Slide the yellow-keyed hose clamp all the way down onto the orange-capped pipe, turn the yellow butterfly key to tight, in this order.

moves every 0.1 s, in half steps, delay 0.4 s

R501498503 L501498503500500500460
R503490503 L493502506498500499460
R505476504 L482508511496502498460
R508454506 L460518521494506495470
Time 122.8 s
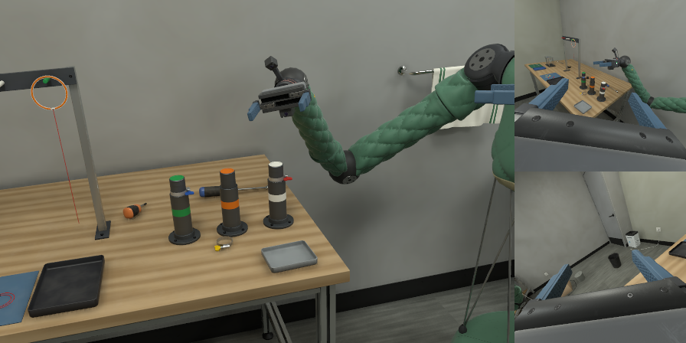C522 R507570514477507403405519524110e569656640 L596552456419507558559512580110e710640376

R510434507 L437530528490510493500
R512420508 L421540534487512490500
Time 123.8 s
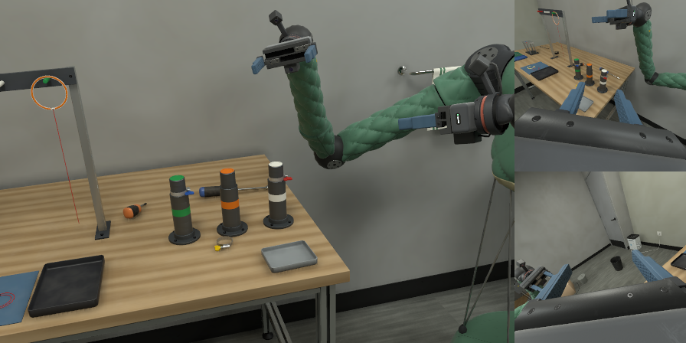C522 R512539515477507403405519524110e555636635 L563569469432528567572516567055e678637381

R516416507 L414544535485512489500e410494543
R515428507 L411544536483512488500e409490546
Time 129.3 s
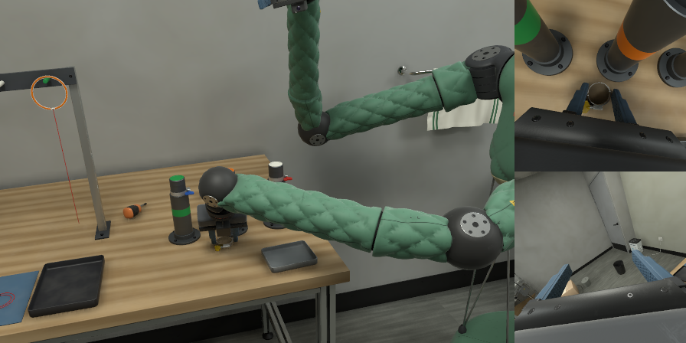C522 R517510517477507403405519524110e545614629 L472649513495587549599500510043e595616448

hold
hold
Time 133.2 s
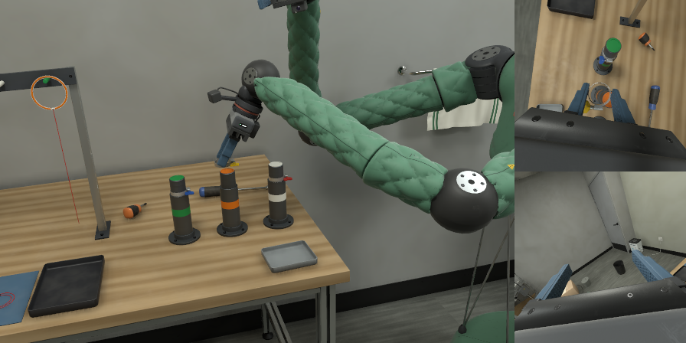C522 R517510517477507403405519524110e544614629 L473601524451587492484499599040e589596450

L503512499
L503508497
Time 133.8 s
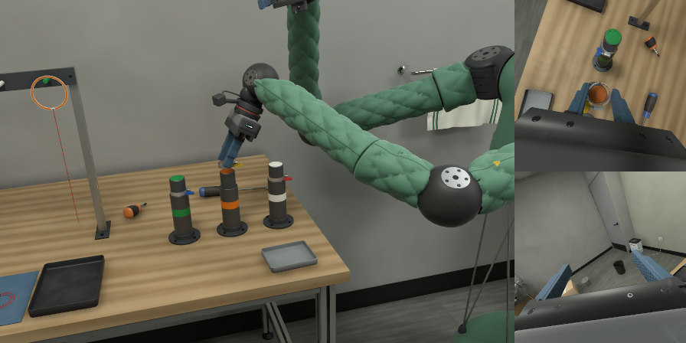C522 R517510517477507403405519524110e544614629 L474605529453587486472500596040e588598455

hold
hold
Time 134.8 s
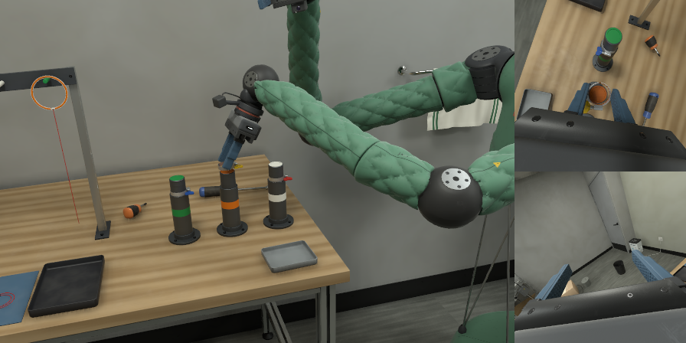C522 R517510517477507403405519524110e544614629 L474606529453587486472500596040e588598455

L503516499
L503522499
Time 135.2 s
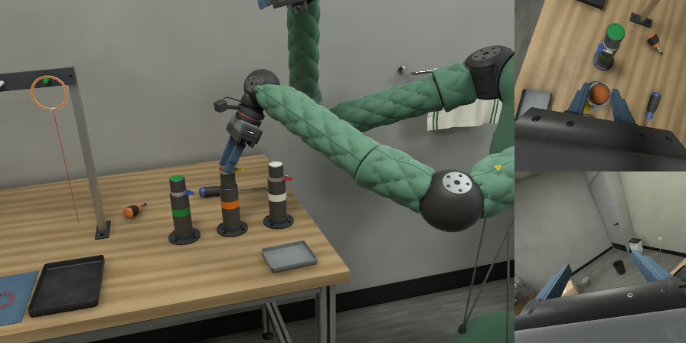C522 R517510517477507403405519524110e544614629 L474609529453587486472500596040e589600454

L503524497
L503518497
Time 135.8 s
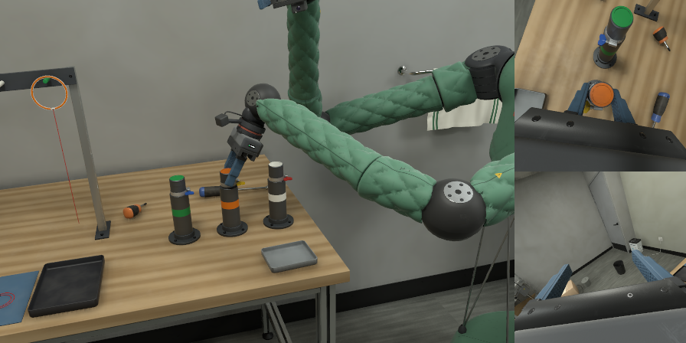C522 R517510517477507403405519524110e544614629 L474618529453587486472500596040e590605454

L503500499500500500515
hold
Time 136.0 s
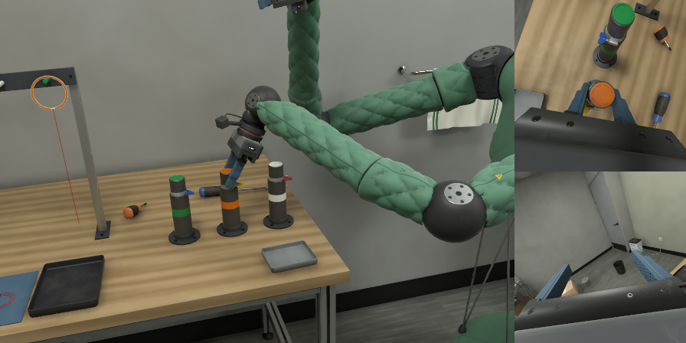C522 R517510517477507403405519524110e544614629 L474618529452587486472500596040e590605454

hold
hold
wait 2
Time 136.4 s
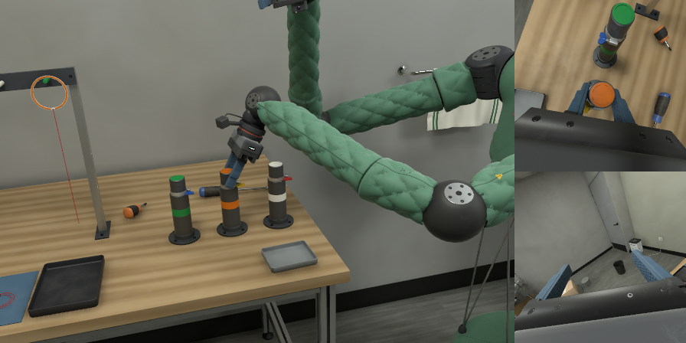C522 R517510517477507403405519524110e544614629 L474618529452587486472500596040e590605454

L505488498502502501500
L511480500503504503500
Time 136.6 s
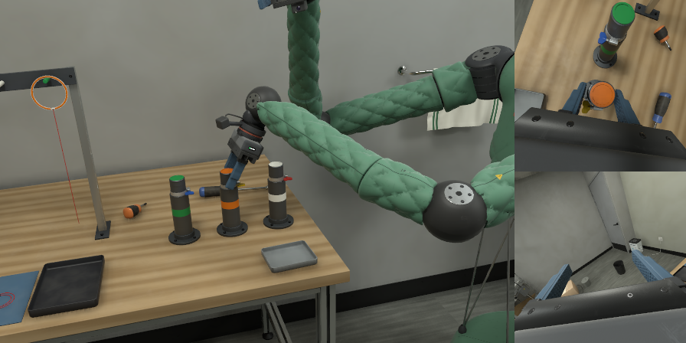C522 R516510517477507403405519524110e544614629 L474619529453587486472500596055e590605454

L515468505505510509500
L524452511507516514500
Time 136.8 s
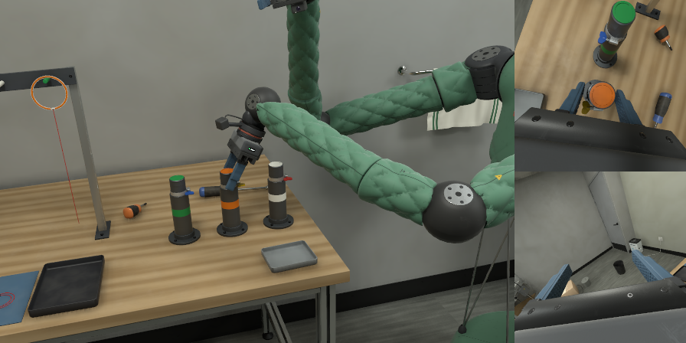C522 R516510517477507403405519524110e544614629 L474619529453587486472500596055e590605454

L527448508509522519500
L524458500509526519500
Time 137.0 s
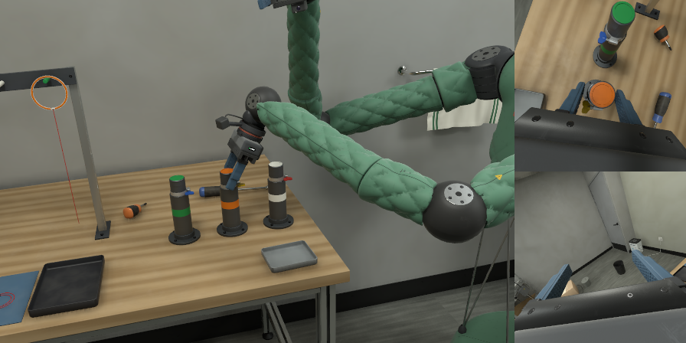C522 R517510517477507403405519524110e544614629 L475618529452587487473499596055e590605453

L519476493511528520500e528536458
L517488488510528522500e535550457
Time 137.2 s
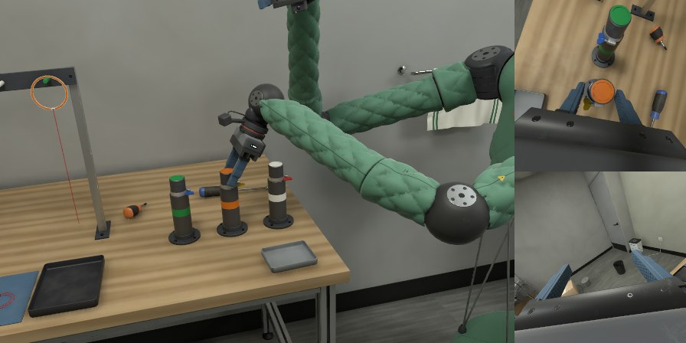C522 R517510517477507403405519524110e544614629 L476614529448585491477496597055e592605449

L516498485512528523500e539552454
L515500482512528523500
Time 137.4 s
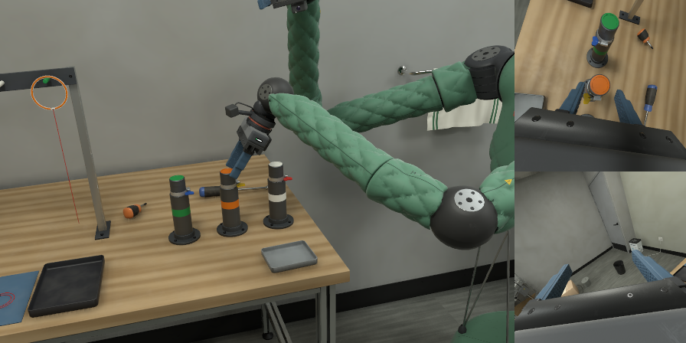C522 R517510517477507403405519524110e544614629 L479609530442581498486492599055e594607444

L514502480510528522500
L513502482511528520500
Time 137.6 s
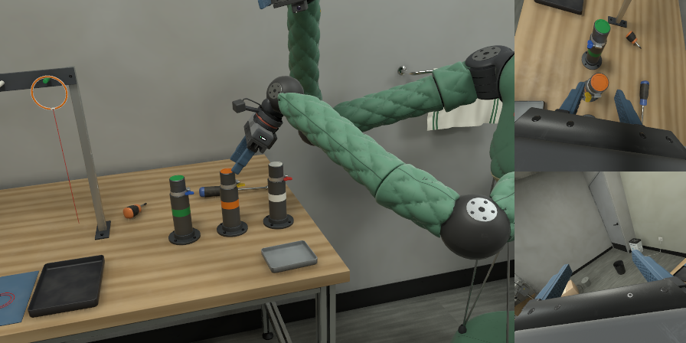C522 R517510517477507403405519524110e545614629 L481607529436577508497488599055e598611438

L512502483512528523500
L511504485512528523500
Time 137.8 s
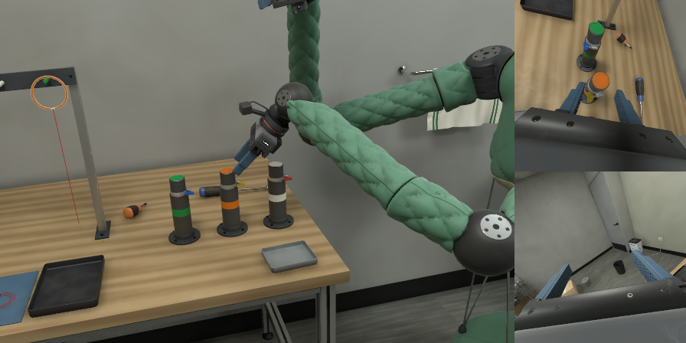C522 R517510517477507403405519524110e544614629 L482607528431570517508484598055e602616432

L511506485510528522496
L508504486510526522500
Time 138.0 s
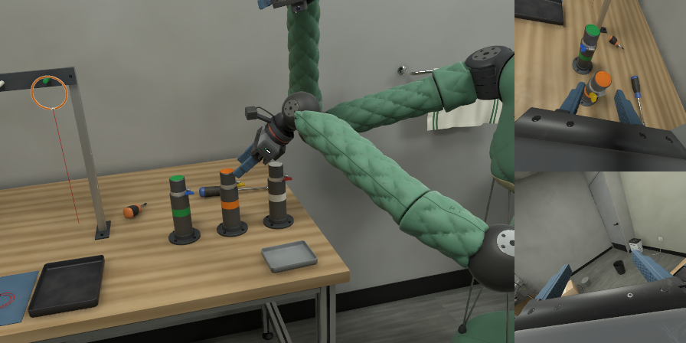C522 R517510517477507403405519524110e544614629 L483608526428564527520482596055e607620428

L508508488512526523496
L508508488512528523500
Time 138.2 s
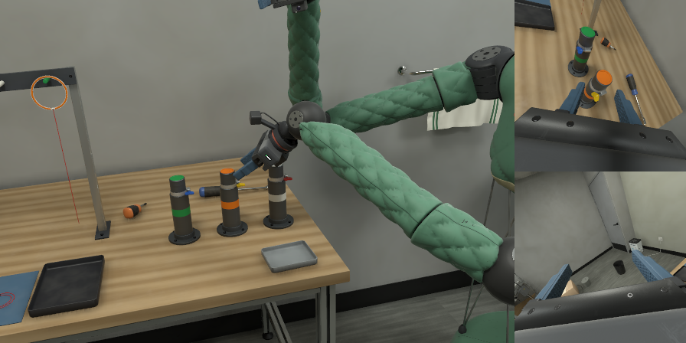C522 R517510517477507403405519524110e545614629 L484608524426557537531480593055e612625423

L507512490511528520496
L505510489511528520500
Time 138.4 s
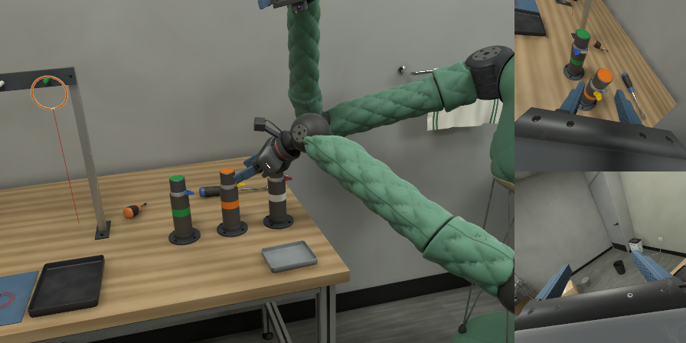C522 R517510517477507403405519524110e545614629 L485609523427550546542480589051e616628420

L504512491512528523496
L502512490512528523500
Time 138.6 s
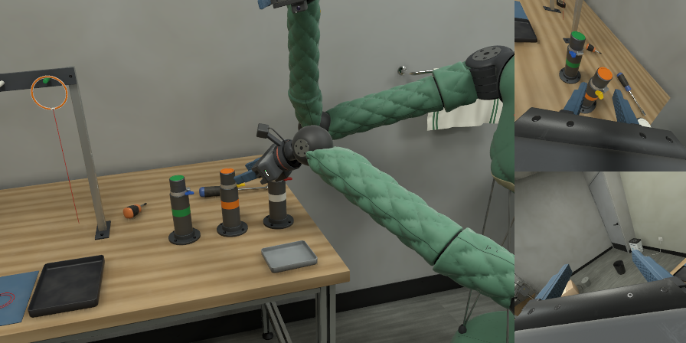C522 R517510517477507403405519524110e545614629 L486610522428542555552480583048e620631418

L503512493510526522496
L505512494510526522500
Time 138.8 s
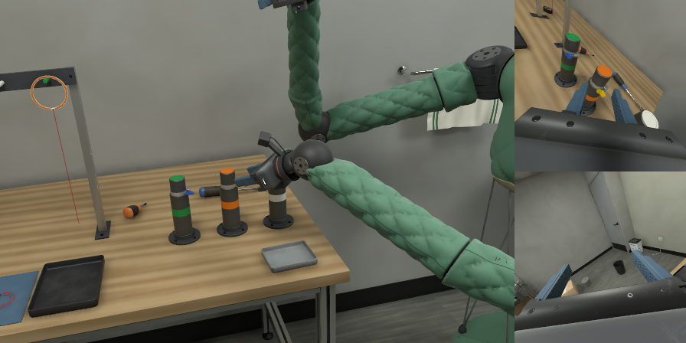C522 R517510517477507403405519524110e545614629 L486612521431534564562482577044e622633416

L505512498510528522496
L503508503512528523500
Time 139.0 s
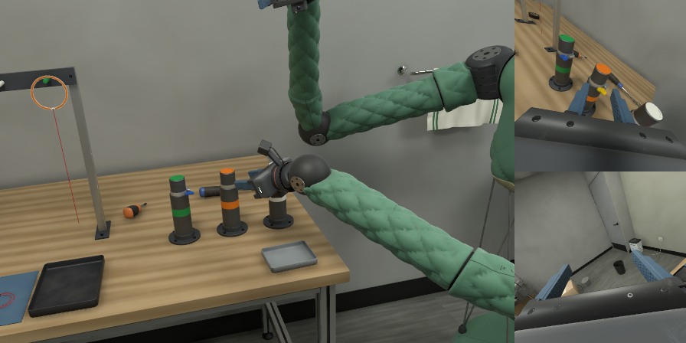C522 R517510517477507403405519524110e545614629 L486614520436526572571484569040e624636416

L501508507511524520500
L502508514509522519500
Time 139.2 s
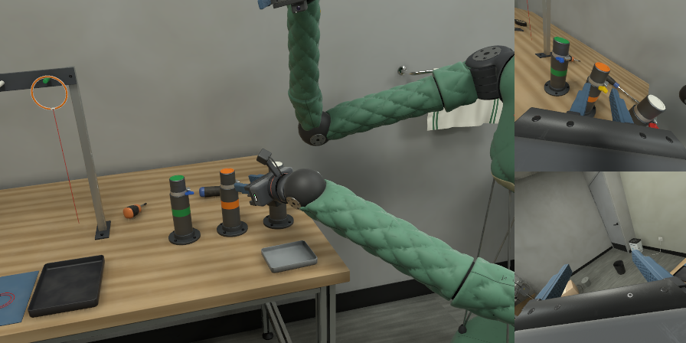C522 R517510517477507403405519524110e545614629 L486615519441518579578488561036e626642419

L502502516507514514500
L498500514504508506500
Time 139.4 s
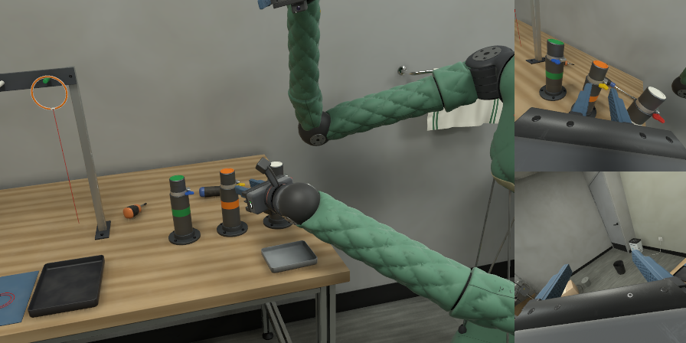C522 R517510517477507403405519524110e545614629 L486617519449511585585492552032e625648425

L498498510
hold
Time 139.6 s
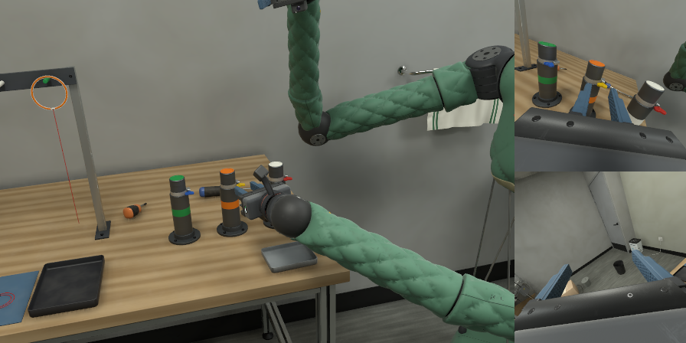C522 R516510517477507403405519524110e545614629 L486618520456504590590496544032e624653432

hold
hold
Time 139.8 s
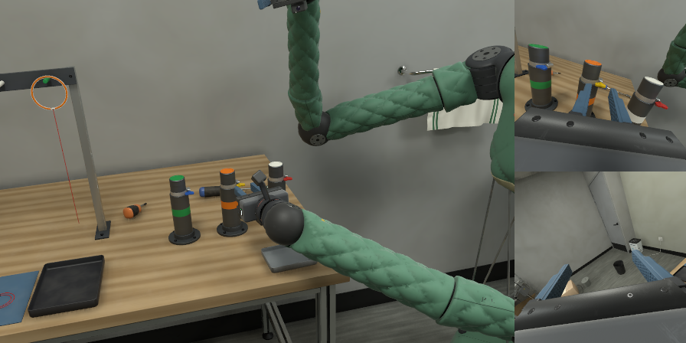C522 R516510517477507403405519524110e544614629 L486619521460500592592499540032e624654435

hold
hold
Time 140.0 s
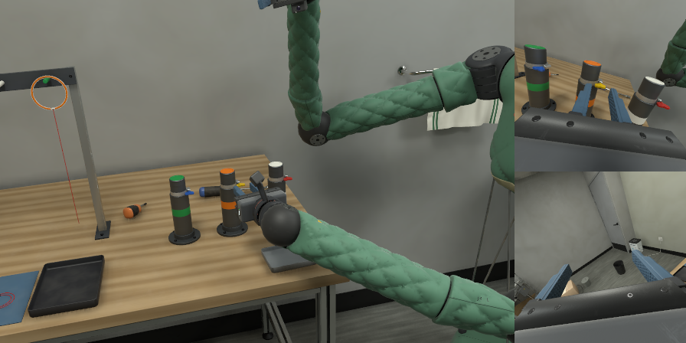C522 R517510517477507403405519524110e544614629 L485619523461500592592499539032e623654436

hold
L502494501
hold
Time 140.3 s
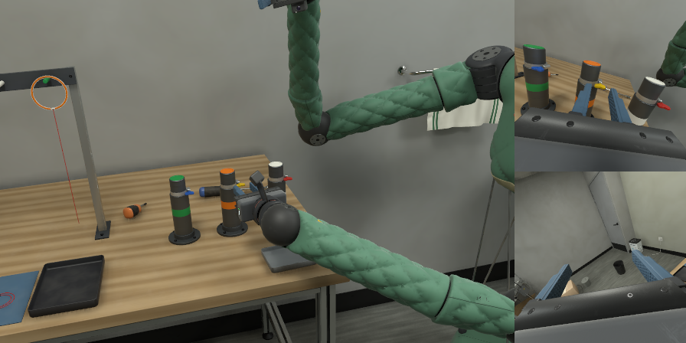C522 R517510517477507403405519524110e545614629 L485619523461500592592499539032e623654436

L503496499
hold
L503496499501500498496
L503496499507500484500
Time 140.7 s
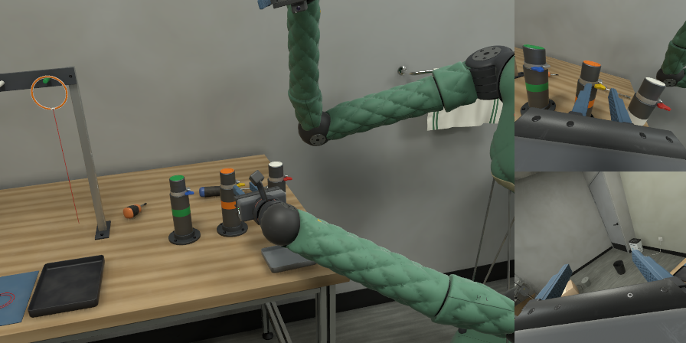C522 R517510517477507403405519524110e545614629 L485619523461500592592499539032e623654436

L503496499517500464500
L503496499528500434496
L504496500538500412500
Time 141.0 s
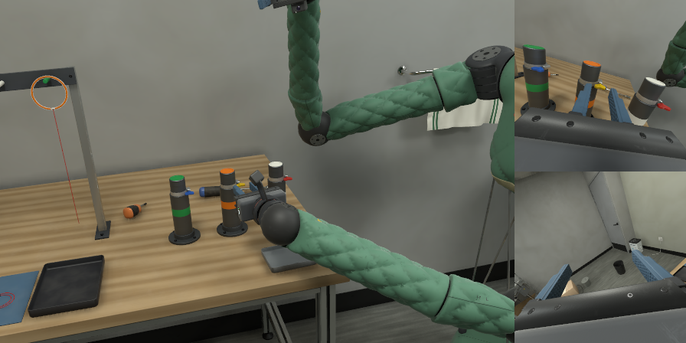C522 R517510517477507403405519524110e545614629 L485619523461500592592499539032e623654436

L503496497542500403496
L503496497544500399500
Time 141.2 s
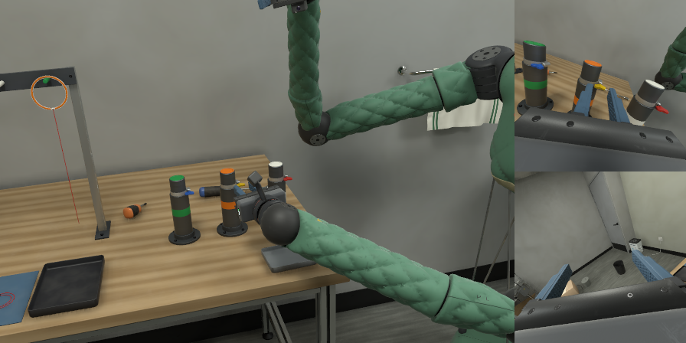C522 R517510517477507403405519524110e544614629 L485619523461500592591485539028e623653434

L503494499544500399496
L503496499543500401500
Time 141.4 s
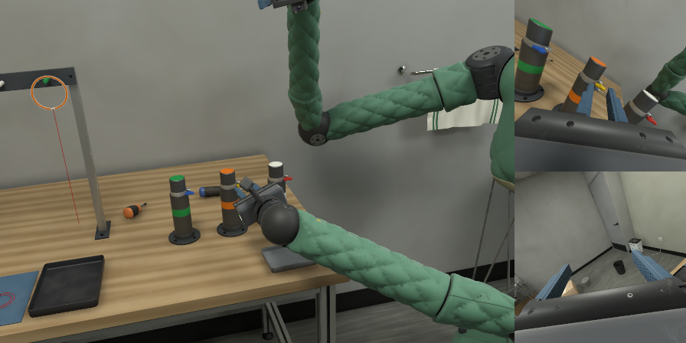C522 R517510517477507403405519524110e544614629 L485619523461500592581452535024e622650432

L503496499533500423500
L503496499522500451500
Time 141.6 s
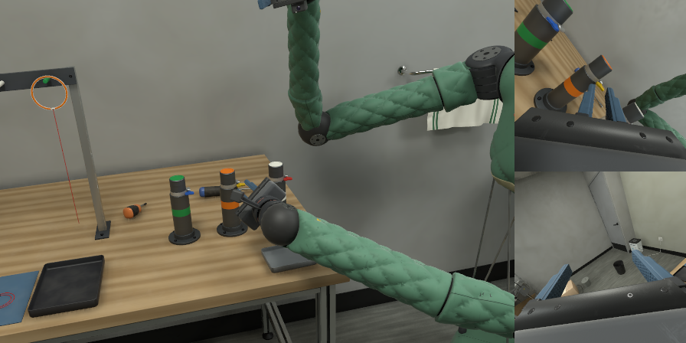C522 R517510517477507403405519524110e545614629 L485619523461500592557422524020e622647428

L503496499512500474500
hold
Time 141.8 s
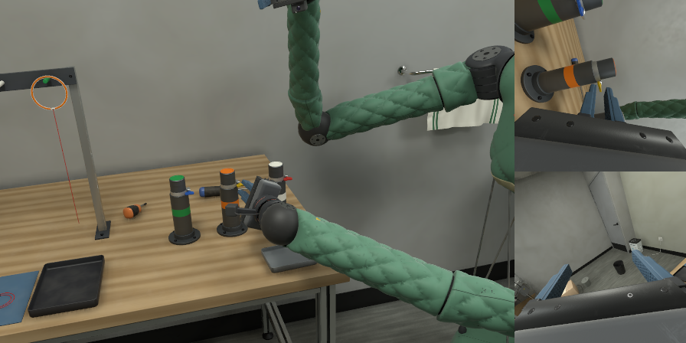C522 R517510517477507403405519524110e545614629 L485619523461500592523403510016e622643425

hold
L503496499500500500500
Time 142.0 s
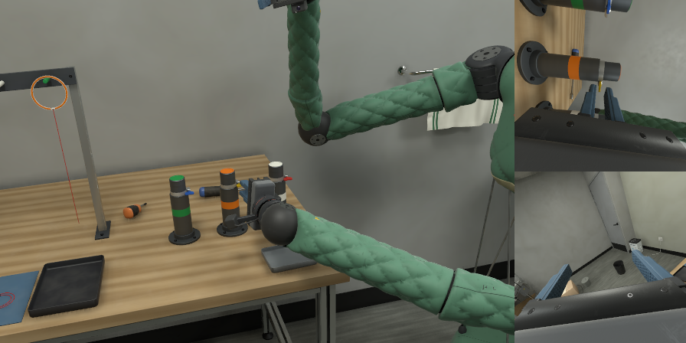C522 R517510517477507403405519524110e545614629 L485619523461500592504400501016e621641423

hold
hold
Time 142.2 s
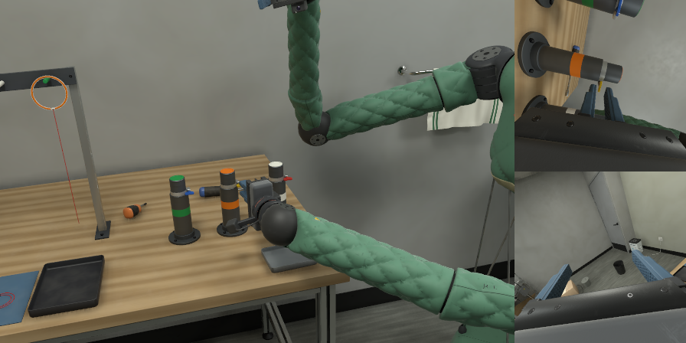C522 R517510517477507403405519524110e545614629 L485619523461500592500400500016e621640423

L499498506
L496498514499500502500
L495496515
L497496512
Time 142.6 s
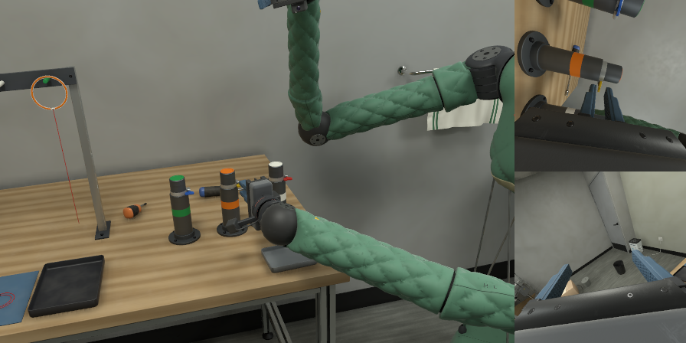C522 R517510517477507403405519524110e545614629 L485619523461500592499400500016e621640423

L499496506
hold
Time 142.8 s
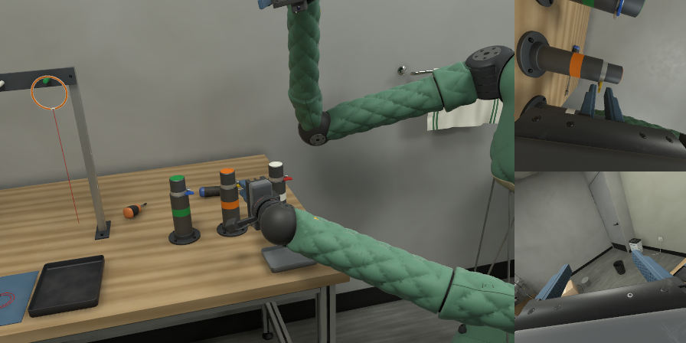C522 R517510517477507403405519524110e545614629 L485619524461500592500400500016e620640424

L503496499500498500496
hold
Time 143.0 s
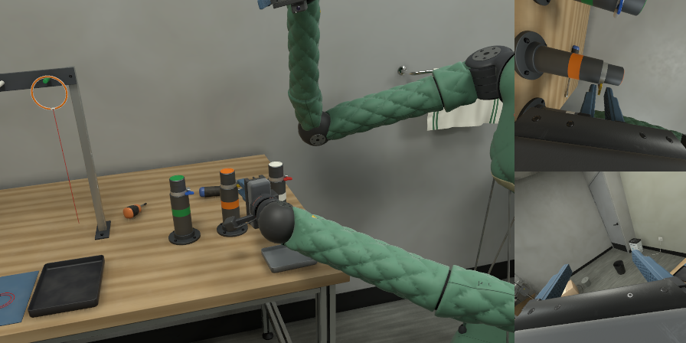C522 R516510517477507403405519524110e545614629 L484619526461500592500400500016e620640425

hold
L503496499500500500497
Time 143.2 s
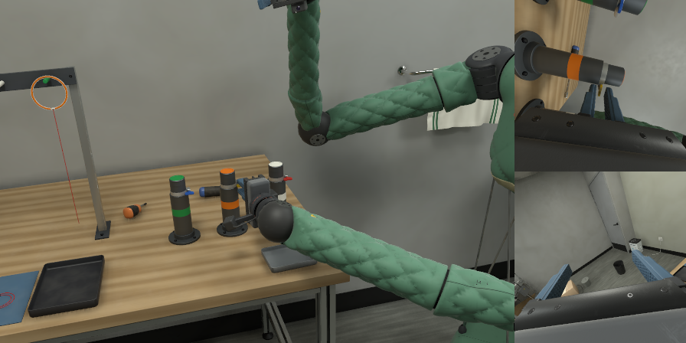C522 R517510517477507403405519524110e545614629 L484619526461500592500400500016e619640425

hold
L503496499500500500497
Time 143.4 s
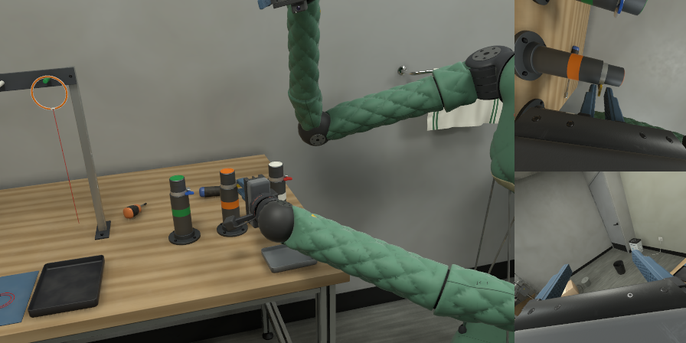C522 R517510517477507403405519524110e545614629 L484619526460500592500400500012e620640425

hold
hold
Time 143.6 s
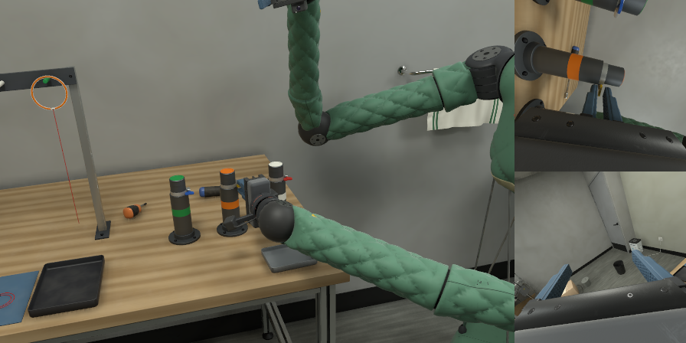C522 R517510517477507403405519524110e545614629 L484619526460500592500400500007e620640425

hold
hold
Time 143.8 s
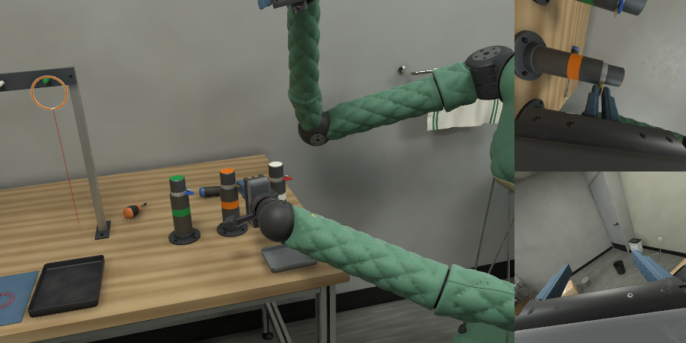C522 R517510517477507403405519524110e545614629 L484619526460500592500400500003e620640425

L503496499486500531506
L503496499472500562500
L503496499464500585500
L503496499460500594500
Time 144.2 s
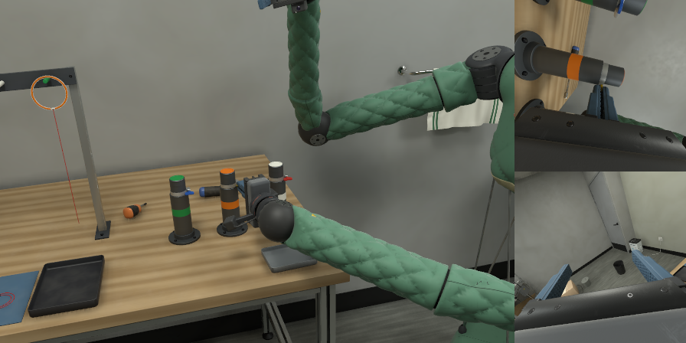C522 R517510517477507403405519524110e545614629 L484619526460500592500400500003e620640425

L503498499458500597500
L503498499456500601500
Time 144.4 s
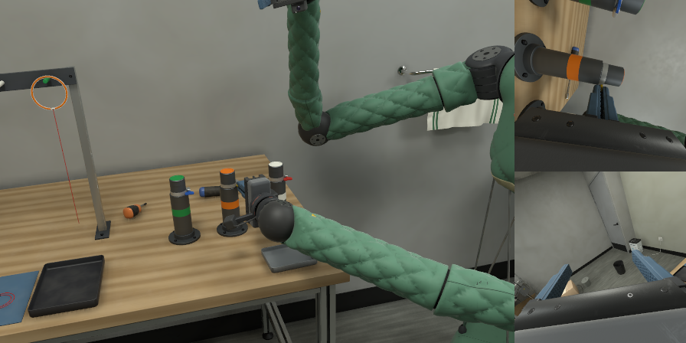C522 R517510517477507403405519524110e545614629 L484619526460501592515401507003e620642427

L503498499456500601500
L503496499455500600500
